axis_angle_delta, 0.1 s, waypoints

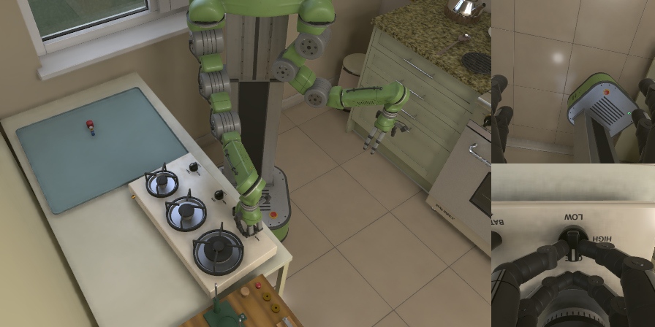R 649 -59 901, -1 -1 -100, 81 59 -1, 6, tips 19 -10 146, 18 12 146, -18 5 146, -18 -6 146. L 228 516 910, 0 0 -100, 66 -75 0, 126, tips 18 74 147, 18 -74 147, -18 -74 147, -18 74 147. Base. Camera 1507 -146 2235, -66 5 -75, 5 100 3

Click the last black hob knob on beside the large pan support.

right position: -0.1 0.0 -1.4; rotation: 0.04 0.00 -1.00 1.3; gripper: 0.0; thumb: 0.0 1.3 -0.6; index: 0.0 -1.9 -0.9; middle: 0.0 -1.8 -1.0; ring: 0.0 1.7 -0.9
left position: 0.0 -0.1 0.0; rotation: 0.38 -0.36 -0.85 0.8
base: 0.0 0.0 0.0
